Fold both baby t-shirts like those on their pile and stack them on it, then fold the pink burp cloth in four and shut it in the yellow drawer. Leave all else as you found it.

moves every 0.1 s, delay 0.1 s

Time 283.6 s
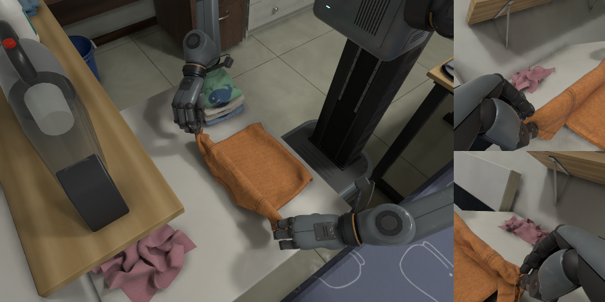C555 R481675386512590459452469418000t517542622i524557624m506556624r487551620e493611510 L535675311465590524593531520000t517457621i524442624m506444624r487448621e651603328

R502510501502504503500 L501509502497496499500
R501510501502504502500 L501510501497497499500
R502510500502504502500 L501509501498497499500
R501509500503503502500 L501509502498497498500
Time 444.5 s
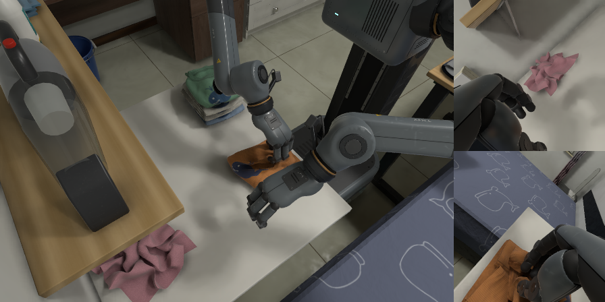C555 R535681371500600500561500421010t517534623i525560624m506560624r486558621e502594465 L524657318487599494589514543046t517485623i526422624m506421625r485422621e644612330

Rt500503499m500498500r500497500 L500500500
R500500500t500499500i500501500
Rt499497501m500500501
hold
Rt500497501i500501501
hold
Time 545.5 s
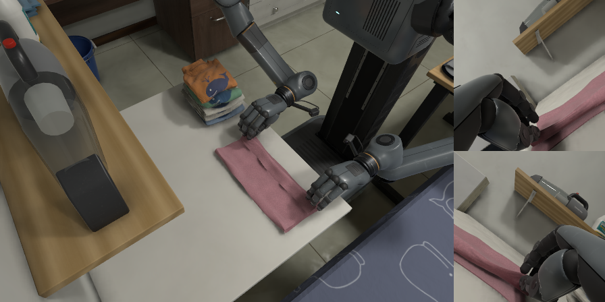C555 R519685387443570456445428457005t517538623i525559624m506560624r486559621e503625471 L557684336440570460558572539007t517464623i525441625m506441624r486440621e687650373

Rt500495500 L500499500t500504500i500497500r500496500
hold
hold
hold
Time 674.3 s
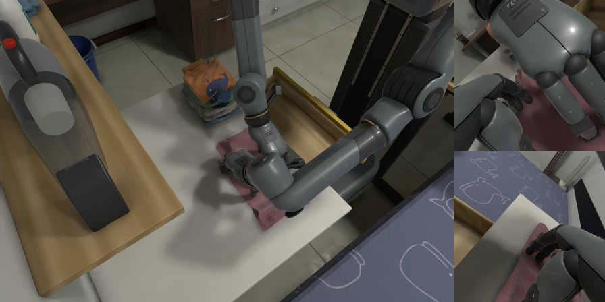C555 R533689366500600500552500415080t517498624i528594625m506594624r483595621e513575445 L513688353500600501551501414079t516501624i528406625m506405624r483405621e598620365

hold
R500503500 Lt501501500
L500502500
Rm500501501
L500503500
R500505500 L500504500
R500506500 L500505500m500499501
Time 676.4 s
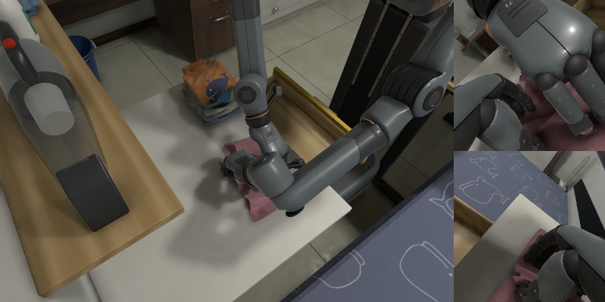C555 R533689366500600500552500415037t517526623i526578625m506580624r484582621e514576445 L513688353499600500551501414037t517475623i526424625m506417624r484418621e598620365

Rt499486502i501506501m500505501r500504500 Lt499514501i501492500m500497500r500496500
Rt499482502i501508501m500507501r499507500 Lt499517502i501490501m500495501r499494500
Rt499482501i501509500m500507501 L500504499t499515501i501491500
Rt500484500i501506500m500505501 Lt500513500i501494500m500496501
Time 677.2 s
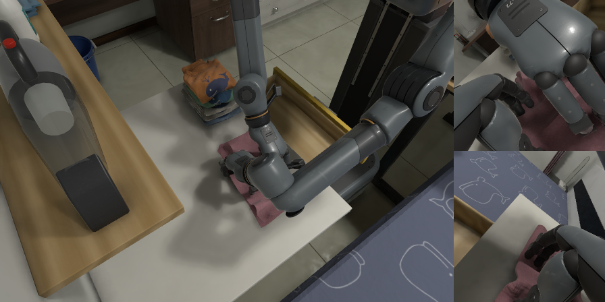C555 R533689366500600499552500415063t516505623i527586625m506584624r484584621e514576445 L513688353499600500551501414063t516495624i527414625m506417624r484416621e598619365

Rt501521499i499491500m500496500 Lt501479499i499509500m500504500
R500505500t502530496i499486499m500493499 Lt502471496i499514499m500507499
Rt502528495i499486498m500492499r500498500 Lt502475495i499514498m500509499r500504500
Ri499488498m500491499r500494500 Lt501485497i499511499m500509500r501508500
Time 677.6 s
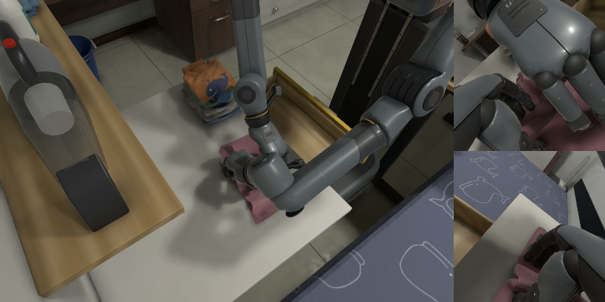C555 R533689366499600500552500415042t517521623i526578624m506580624r485579621e514576445 L513688353499600500551501414039t517477623i526423625m506420624r484420621e598619365

Rt500504500i499493500m500493500r501492500 Lt500498500i500505499m500507500r501509500
Rt499496502i500497501m500495501r501492500 Lt499505502i500502500r501509500
Rt499494503i500499501r501494500 Lt499506503i500500501m500503501r501507500
Lt499505502r500503500
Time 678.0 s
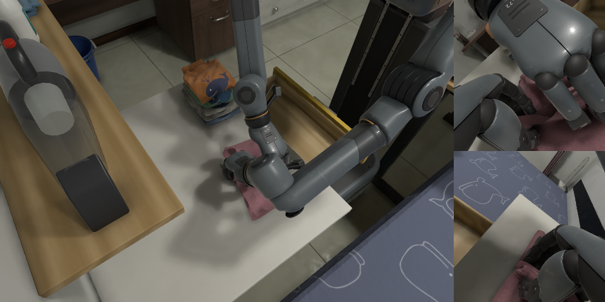C555 R533689366500600499552499415019t518535621i526569624m506571623r485571621e514577445 L513689353499600501551501414019t518466621i525432623m506429623r485430621e598619365

Rt500493501i500502500m500501500r500501500 Lt500507502i500497501m500499501r500498500
Rt500488502i501506501m500504501r499506500 Lt500511502i501493501m500495501r499492500
Rt500486502i501507501m500506501r499508500 Lt500513501i501492501m500493501r499491500
Rt499486502i501507501 Lt499512501i501493501m500493501
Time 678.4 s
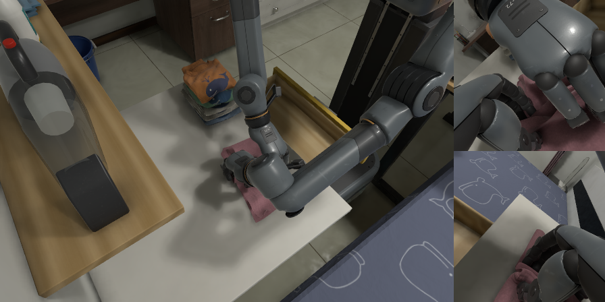C555 R533689366500600499552499415025t517529622i526570624m506572624r485571621e514576445 L513688353499600501551501414026t517472623i526430624m506429624r485430621e598619365

Rt499487501i500505500m500504500 Lt499511500i500495500
R499505501501500500500t499488500i500504500m500503500 Lt500509500m500496500
Rt500489500 Lt500507500
R499505501t500499500i500501500r500496499 Lt500499500i500501500m500499500r500504499
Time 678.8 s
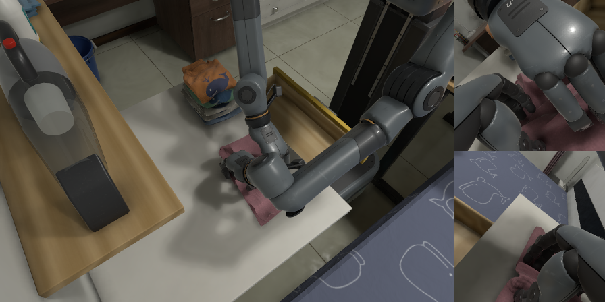C555 R533689366500600500552500415042t517519623i526577625m506577624r485576621e514576445 L513688353499600500551501414043t517483623i526423625m506424624r485424621e598619365

Rt501510500i500497500m500499500r500495499 Lt501489499i500505499m500503500r500506499
Rt501520498i499491499m500496500 Lt501480497i499510498m500505499
Rt502528494i499486498m500493499r500498500 Lt502473494i499514498m500507499r500502500
Rt502525493i499487497m500493498r500498500 Lt502479494i499512498m500507499r500502500
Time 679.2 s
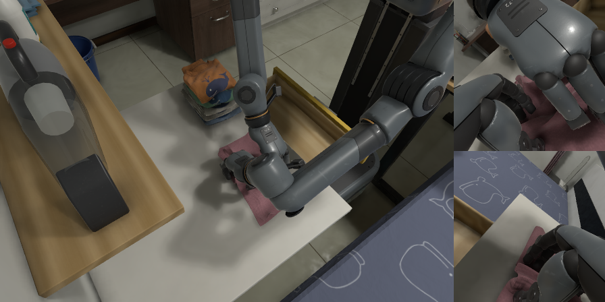C555 R533689366500600500552500415041t517519623i526576625m506577624r485572621e514576445 L513688353499600500551501414037t517479623i526426624m506425624r485428621e598619365

Rt502514496i499491498m500493499r500496500 Lt501489497m500506500r500504500
Rt500501501i500497500r500495500 Lt500500501i500503500r500505500
Rt500495503i500499501m500498501r500495500 Lt499506503i500499501m500502501r500505500
Rt500494502r500496500 Lt499506503
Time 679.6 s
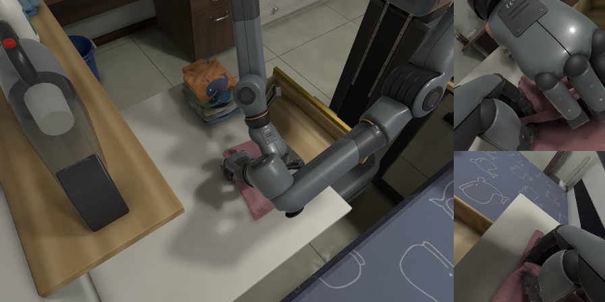C555 R533689366500600500552500415008t518542619i525565623m506568623r485569621e514576445 L513689353499600501551501414005t519457618i525438622m506432623r486432621e598620365

Rt500495502i500500501r500496500 Lt499508503i500497501m500500501r500501500
Rt500500501i500498500m500499500 Lt499511504i500496502m500501502r500499500
Rt500501500 Lt499506502i500497501m500498501r500502500
Rm500498501r500498500 Lt500499500i500501500m500499500
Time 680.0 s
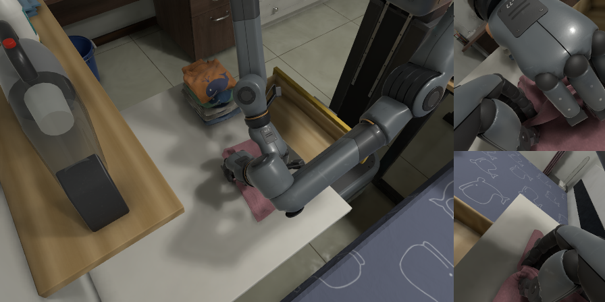C555 R533689366500600499552499415013t518536622i525564624m506567623r486564621e514576445 L513688353499600501551501414012t517464621i525436624m506434624r486435621e598619365

Rt500499500i500499500m500499501 L501504499t500499500r500503500
Rt500503499i500497499m500498500 Lt500496499i500503499m500501500
Rt501510497i500494498m500497499 Lt501491498i500506499m500503500
Rt502516494i499490497m500495498r500499500 Lt502484494i499510497m500505499
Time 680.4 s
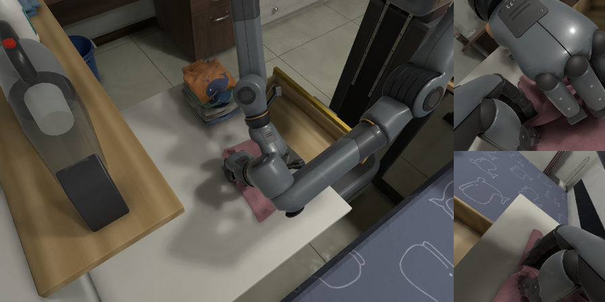C555 R533689366500600499552500415011t517537621i525563623m506565624r486562621e514576445 L513688353499600500551501414012t517463622i525437624m506433624r486438621e598620365

Rt502516494m500495499 Lt502484494i499510497m500506499r500501500
Ri499491498r500499500 Lt502486494i499509497m500505499r500502500
Rt502514495i499490498m500497500r500498500 Lm500505499
Rt503514494i499489497m500496499r500497500 Lt502486494i499510497r500502500
Rt503515494m500495499
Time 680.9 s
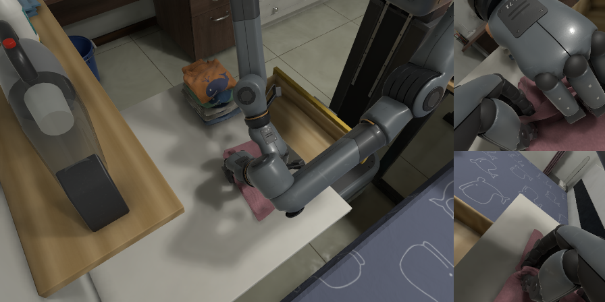C555 R533689366500600500552500415003t517542621i525561623m506561623r486561621e514576445 L513689353499600500551501414001t518457620i525440623m506437623r486440621e598620365

Rt503516493i499488496r500497500 Li499511497m500505499
Lt502485493i499511496r500501500
Li499512496m500506498r500502500
hold
Rm500495499 Lt502484493
Rt503517493
hold
Ri499487496r500498500 Lm500506498
Rm500495498
hold
Rt503518492
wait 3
R499502502 L500501500
R499498502 L500497500
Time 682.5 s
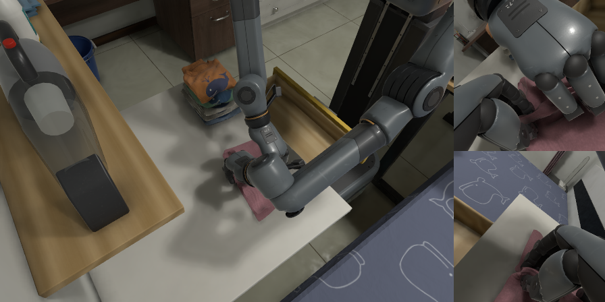C555 R533689366500600500552500415002t516542621i525560624m506560623r486558622e514576445 L513688353499600501551501414001t518457620i525441624m506438624r486443621e598620365

R500494501 L500493500
R501490500 L500490500
R501488500500499500500 L501488500i499513495
R501486501 L501486500
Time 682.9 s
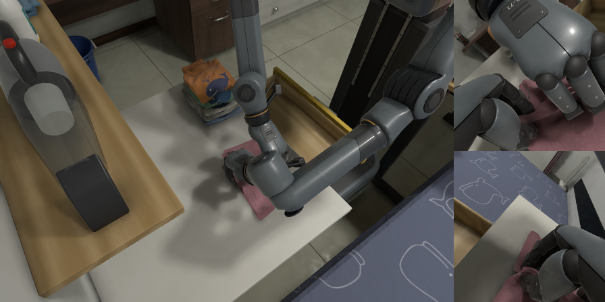C555 R533687366500600500552500415002t516542621i525560624m506560623r487557622e513574445 L513686353500600501551501414001t518457620i525440624m506439624r486443621e599620364

R500485500 L500485500500499500500
R500484500 L500485500
R500483500500499500500 L500484500
R501483501 L500483500500499500500
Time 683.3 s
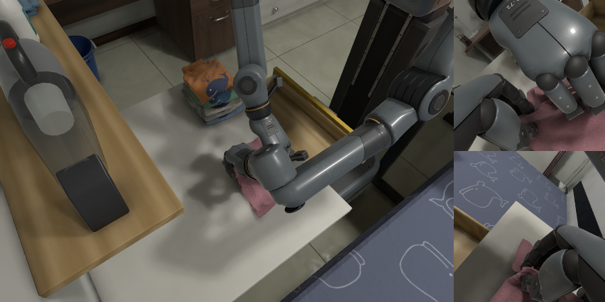C555 R533681366500600500553500415002t516542621i525560624m506560623r487557622e512568446 L513680352500600500552500415001t518457620i525440624m506439624r486443621e601621363

R501483501500499500500 L500483500
R501482501500499500500 L501483500500499500500
R501483501501498500500 L501482501
R501483501 L501483501500499500500
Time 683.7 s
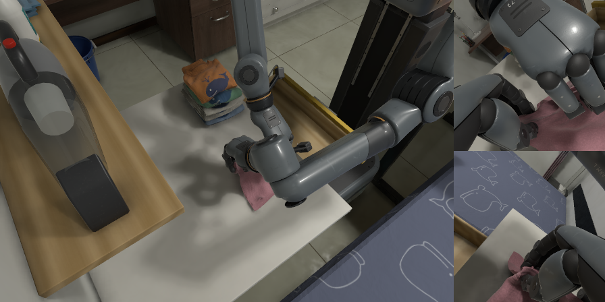C555 R533674366500600500554500416002t516542621i525560624m506560623r487557622e512561446 L513673352499600500553500415001t518457620i525440624m506439624r486443621e603621362

R502483501500499500500 L502484500500499500500e502502500
R502484501500499500500 L502484500500498500500
R502485501500498500500 L501485501
R502486501 L501486500500499500500
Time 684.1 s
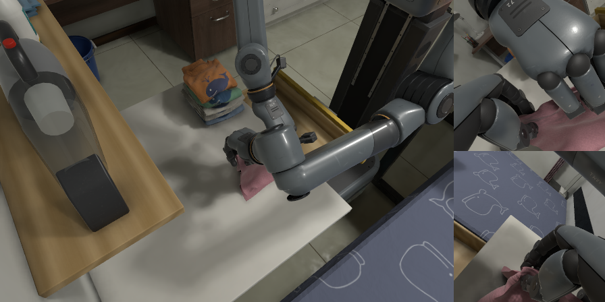C555 R534666367500600500556500417002t516542621i525560624m506560623r487557622e513553446 L514665353499600500555501417001t518457620i525440624m506439624r486443621e605622362

R502488501 L501488500r500501500
R501490501500499500500 L501489500500499499500
R501491501 L501491500
R501493501 L500493500500499500500
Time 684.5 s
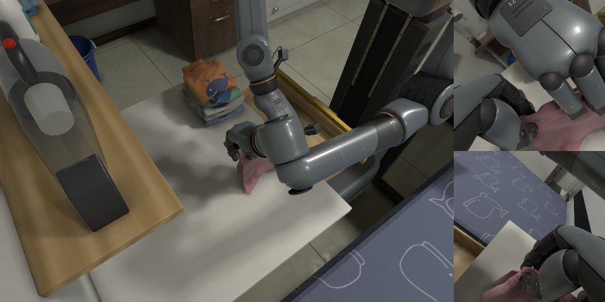C555 R534660367500600500557500418002t516542621i525560624m506560623r487557622e514548447 L514660353500600500556500417001t518457620i525440624m506439624r487443621e605622361

R501496501 L500496500
hold
R500500500 Lt502483493
R500500500
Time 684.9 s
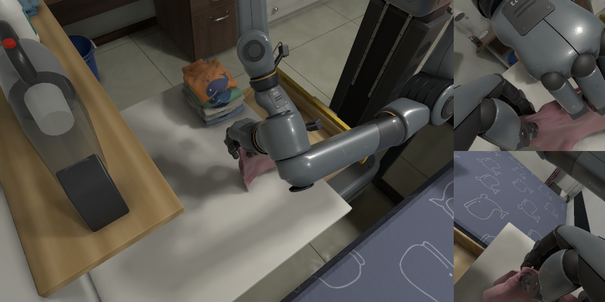C555 R535658367500600500557500418002t516542621i525560624m506560623r487557622e514547447 L515658353500600500557500418001t518457620i525440624m506439624r487444621e606621361

hold
Lm500506498
hold
Li499514495
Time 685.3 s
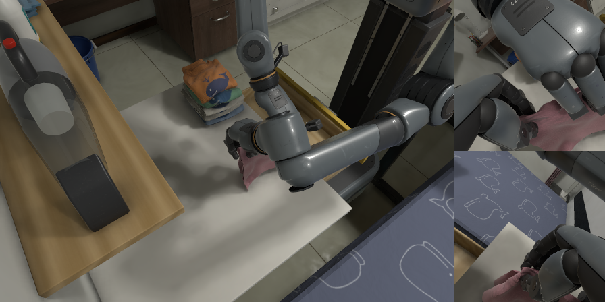C555 R535658367500600500558500418002t516542621i525560624m506560623r487557622e514547447 L515658353500600500557500418001t518456621i525440624m506438624r487444621e606621361

Lt502483492m500507497r500501500
hold
hold
hold
R505498503500499500500 L505498503
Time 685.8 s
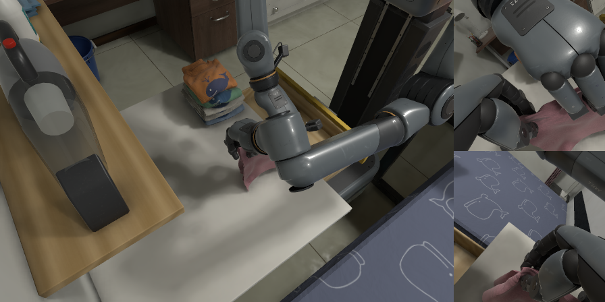C555 R535658367500600500557500418002t516542621i525560624m506560623r487557622e514547447 L515658353500600500557500418000t518456621i525440624m506439624r487444621e605621361

R509497506 L509497506
R512496507 L512496508
R514495508 L514496508500499500500
R516495510500499500500 L516496509
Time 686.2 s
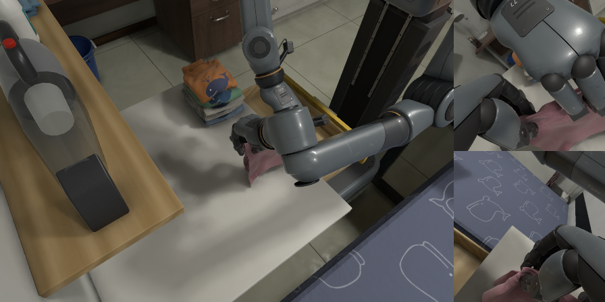C555 R538657369500600500558500419002t516542621i525560624m506560623r487557622e514546448 L518656355500600500557500418000t518456621i525440624m506439624r487444621e609623361

R518495511 L518496510e516511506
R519495512 L520496512
R521496513 L521496513
R522497514 L522497514
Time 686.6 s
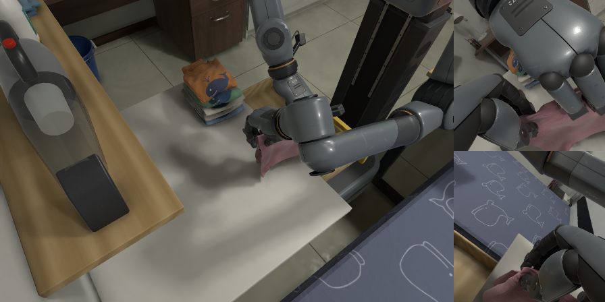C555 R546655374500600500559500419002t516542621i525560624m506560623r487557622e511545452 L526655360499600500558500418000t518456621i525440624m506439624r487444621e616628363

R524498514500499500500 L524499514
R526500516 L525500515
R526500517 L526500516
R527500518 L528500517e526509512
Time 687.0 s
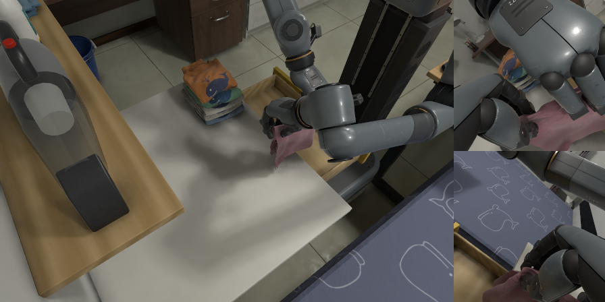C555 R555655380500600500559500419002t516542621i525560624m506560623r487557622e507548457 L535654365499600500558500418000t518456621i525440624m506439624r487444621e626632366

R528500518 L528500518e526509514
R529501518 L528501518
R528502517 L528502517
R526502516 L527502516
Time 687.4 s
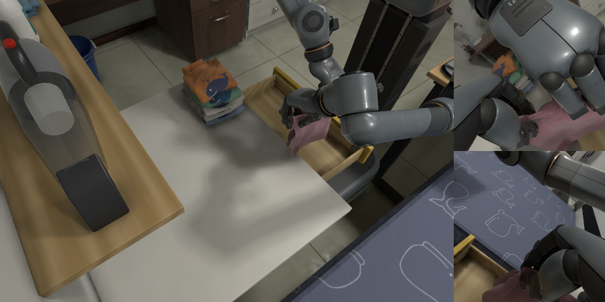C555 R569655388500600500559500419002t516542621i525560624m506560623r487557622e504555461 L549655374499600500558500419000t518456621i525440624m506439624r487444621e638636371

R525504516 L525504515
R524509515e499522499 L523510515
R523515514e501527497 L522516514
R519521512e502529497 L519520511
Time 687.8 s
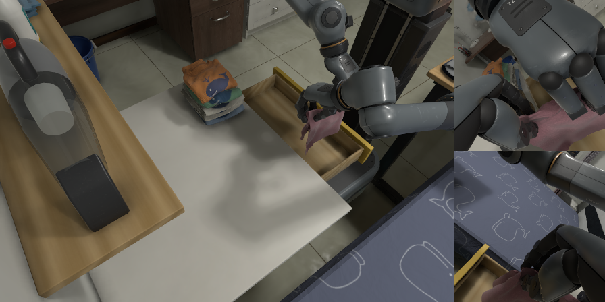C555 R579658395500600500559500419002t516542621i525560624m506560623r487557622e503564462 L560658380499600500558500419000t518456621i525440624m506439624r487444621e650637376

R514523509e502531500 L514522509
R509523506e503529501 L509523506
R505522503e503525502 L505522503
R503522502e503520501 L503522502
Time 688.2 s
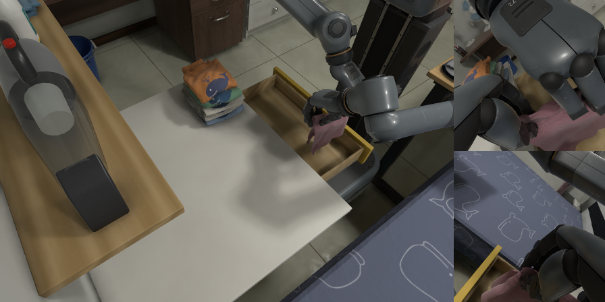C555 R585668398500600500559500419002t516542621i525560624m506560623r487557622e504577461 L565667384500600500558500418000t518456621i525440624m506439624r487444621e658637382

R502521501 L502521501
R501519501 L501519500500499500500
R501518501 L501518501
R501516500 L501516501
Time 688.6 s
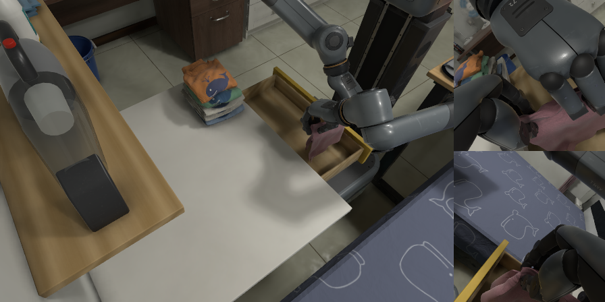C555 R586676399500600500559500420002t516542621i525560624m506560623r487557622e505585462 L566675384500600500558500419000t518456621i525440624m506439624r487444621e660637384

R501513500 L501513500
R500508501 L500508500
hold
R500500500 L500500500
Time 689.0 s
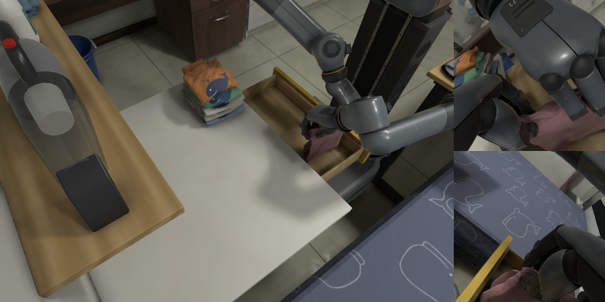C555 R586681399500600500559500420002t516542621i525560624m506560623r487557622e506590463 L566681384500600500558500419000t518456621i525440624m506439624r487444621e661637385

hold
hold
hold
hold
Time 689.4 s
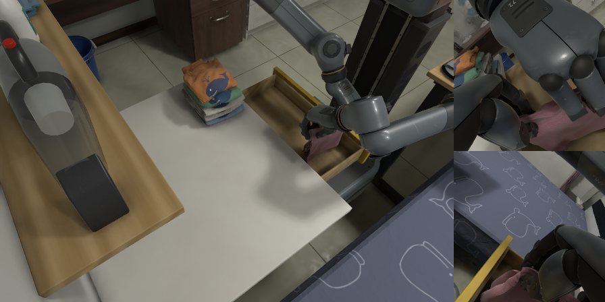C555 R586681399500600500559500420002t516542621i525560624m506560623r487557622e506590463 L566681384500600500558500419000t518456621i525440624m506439624r487444621e661637385

hold
hold
hold
hold
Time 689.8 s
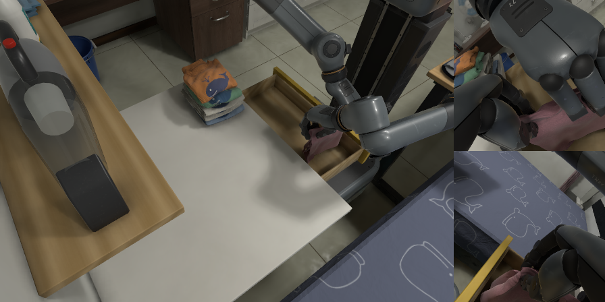C555 R586681399500600500559500420002t516542621i525560624m506560623r487557622e506590463 L566681384500600500558500419000t518456621i525440624m506439624r487444621e661637385

hold
hold
R499504500 L499504501
R498509501499500499500 L497509501499500499500e496502504
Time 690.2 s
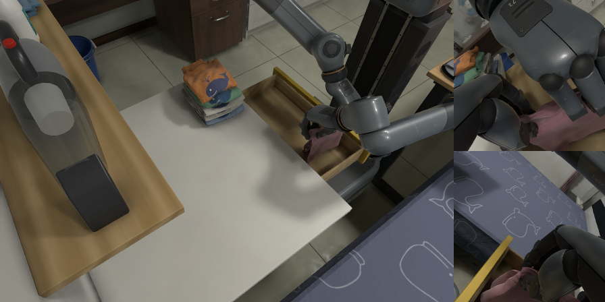C555 R586682399500600500559500420002t516542621i525560624m506560623r487557622e506590463 L566681384500600500558500419000t518456621i525440624m506439624r487444621e661637385

R497511502498500499500 L496511502
R495511503498500499500 L496510503498500499500
R495509504498500498500 L496510504498500499500
R495508505498500498500 L495508505498500499500
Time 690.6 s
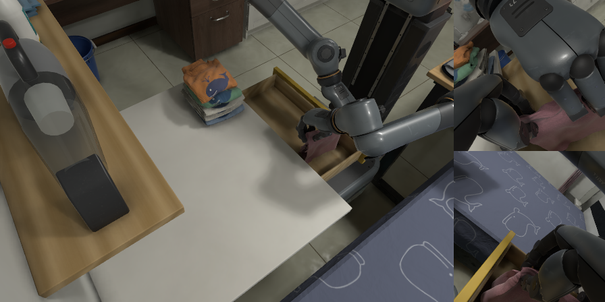C555 R584686400501600498560497420002t516542621i525560624m506560623r487557622e507594466 L565686385501600498558497419000t518456621i525440624m506439624r487444621e659638387

R494507506498500498500 L494507507498500498500
R493506509497500498500 L493506509497500498500
R491505512497500498500 L491505512497500498500
R490505514497501498500 L490504514497500498500
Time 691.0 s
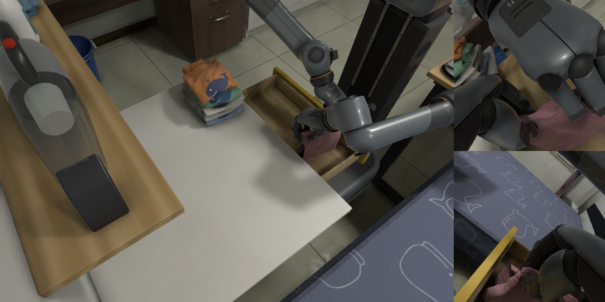C555 R582689402504600495559493420002t516542621i525560624m506560623r487557622e506599474 L563689388504600495558494419000t518457621i525440624m506439624r487444621e657639387

R490505514496500497500 L490505515496500498500
R489506514496500497500 L490505515496500498500
R489506514496500498500i499487495 L489505515496500497500
R489507514496500498500t503518492 L489507514496500497500
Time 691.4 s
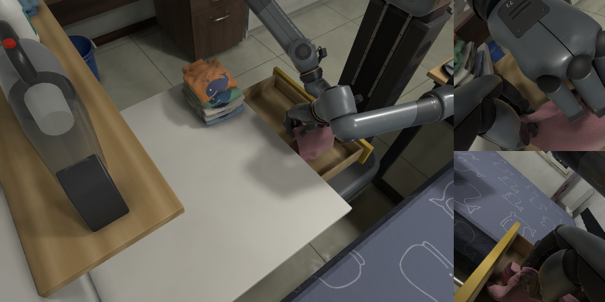C555 R577691409508599489559486420002t517542621i525560624m506560623r487557622e506603487 L558691394508599489558487420000t518457621i525440624m506439624r487444621e652640388

R489508513496500497500 L490508514497500498500
R490510513496500497500 L491509514497500498500
R491510513496500497500m500494498 L491510514496500497500
R490510513496500497500 L490510513496500497500
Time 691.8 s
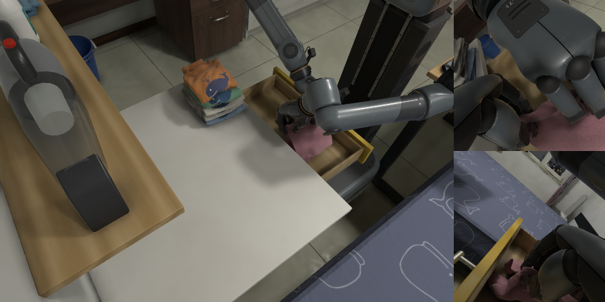C555 R573695415512598483558479421002t517542621i525560624m506560624r487557622e509607501 L554695400512598484557480420000t518457621i525440624m506439624r487444621e647641389

R490511513496501497500r500499499 L490510513496500498500
R490511513497501497500 L490510514496500498500e486501500
R491510513496500497500 L491510514496500498500e484499493
R490510513496500498500r500499500 L491510513497500497500e483498489
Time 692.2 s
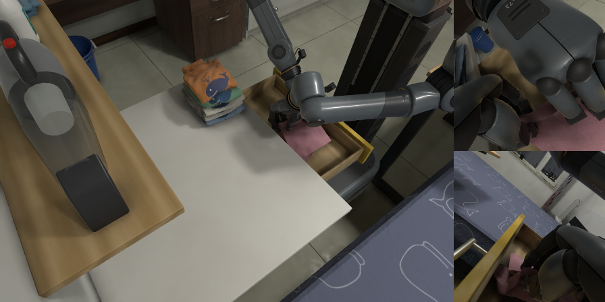C555 R569700420516596478557472422002t517542621i525560624m506560624r487557621e514611513 L549699406516596477556472422000t517457621i525440624m506439624r487444621e640642390

R490510513496500498500 L491509513497500497500e481497489
R490509513496500497500 L491508513496500498500e481497490
R490509513497500497500t503518492 L491509513496500498500e480496491
R491508512497500498500 L491509513497500498500e479496492
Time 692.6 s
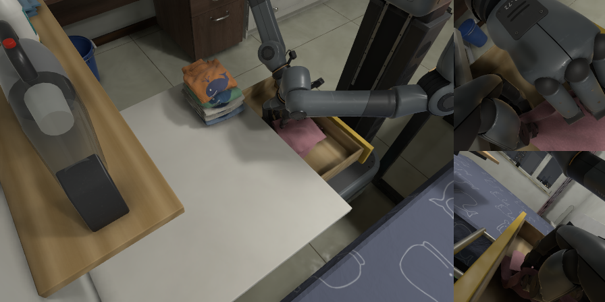C555 R565704426520594472556466425002t517542621i525560624m506560624r487556621e520614522 L545703411520594472555466424000t517457621i525440624m506439624r487444621e632641385

R491508511496500498500 L491507513498500498500e478495493
R491508512497501498500 L492507512498500498500e478495493
R491507512497501498500 L492506512497500498500e478494495
R492506511497500498500 L492506512497500498500e478494497
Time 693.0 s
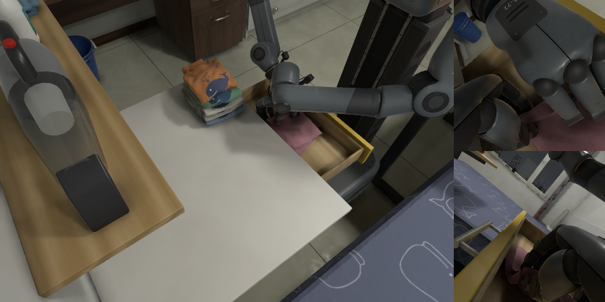C555 R561707431523592468554460426002t517542621i525560624m506560624r487556621e524615527 L542707416523592468554460425000t517457621i525440624m506439624r487444621e623639382

R492506510498500498500 L492505511498500498500e480495499
R493506510498500498500 L493506510498500498500e483496501
R492505509498500499500i499486495 L493505510498500499500e484496503
R493504509498500499500 L494504509498500499500e485495503
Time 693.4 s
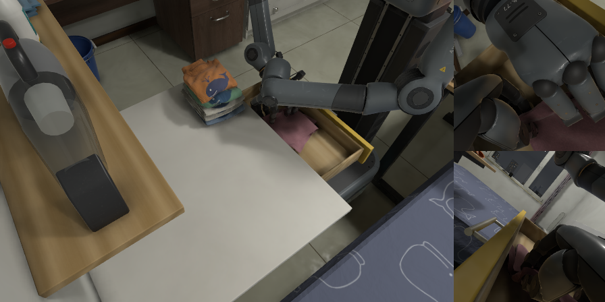C555 R558709436526590464553456428002t517542621i525560624m506560624r487556621e527615529 L538709421526590464552456427000t517457621i525441624m506439624r487444621e614636381

R494504509498500499500 L495504509e486495503
R495504507498500499500 L495503508499500499500e487496503
R497502504 L497502504e492498502
hold
